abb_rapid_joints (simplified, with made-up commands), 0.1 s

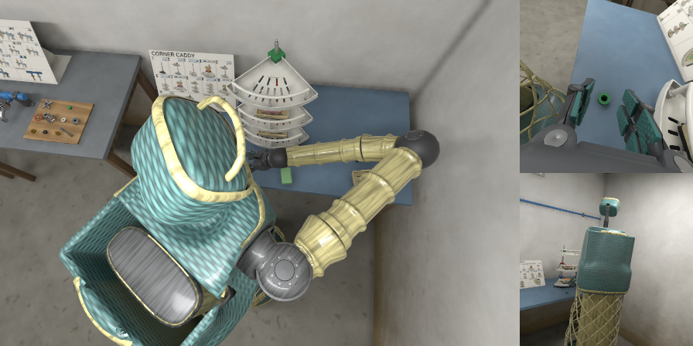R joints 88 12 50 125 36 16 -147, 343 211 97, -25 66 -71, 93 36 0, 50. Torso joints 736. Base. Camera 52 -221 1297, 22 27 -94, 66 -75 -6
MoveAbsJ [88.4,11.7,49.7,124.8,35.7,16.2,-147.0], v10, fine, tool0;
g_MoveTo 49.6;
Set_torso [735.8];
Set_base [0.0,0.0,0.0];

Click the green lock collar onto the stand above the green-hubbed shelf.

MoveAbsJ [87.6,11.1,49.0,123.6,33.5,15.2,-145.3], v100, fine, tool0;
